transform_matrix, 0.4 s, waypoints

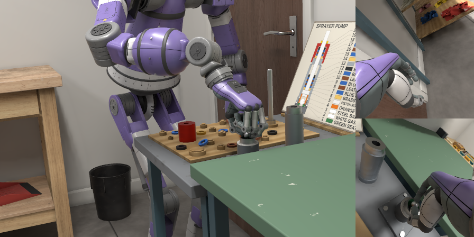R 650 -250 831, 0 -1 -100, 99 13 0, 4, tips 17 33 106, 18 59 108, 6 44 68, -10 42 60. L 197 276 435, 0 0 -100, -100 1 0, 34, tips 15 -22 124, 21 -72 125, 4 -71 126, -12 -72 122. Base. Camera 1365 -990 1121, -78 59 -22, 62 78 -7
right matrix: -0.127 0.992 0.000 0.650 0.992 0.127 -0.008 -0.250 -0.008 -0.001 -1.000 0.831; gripper: 0.004; thumb: 0.017 0.033 0.106; index: 0.018 0.059 0.108; middle: 0.006 0.044 0.068; ring: -0.010 0.042 0.060
left matrix: -0.006 -1.000 0.000 0.197 -1.000 0.006 0.001 0.276 -0.001 0.000 -1.000 0.435; gripper: 0.034; thumb: 0.015 -0.022 0.124; index: 0.021 -0.072 0.125; middle: 0.004 -0.071 0.126; ring: -0.012 -0.072 0.122
base: 0.000 0.000 0.000

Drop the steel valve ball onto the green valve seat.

right matrix: -0.126 0.992 0.001 0.650 0.992 0.126 -0.008 -0.250 -0.008 0.000 -1.000 0.831; gripper: 0.010; thumb: 0.017 0.028 0.107; index: 0.018 0.064 0.108; middle: 0.006 0.044 0.067; ring: -0.010 0.041 0.060
left matrix: 0.001 -1.000 -0.002 0.198 -1.000 -0.001 -0.001 0.276 0.001 0.002 -1.000 0.435; thumb: 0.015 -0.023 0.124; index: 0.021 -0.071 0.126; middle: 0.004 -0.072 0.125; ring: -0.012 -0.073 0.122
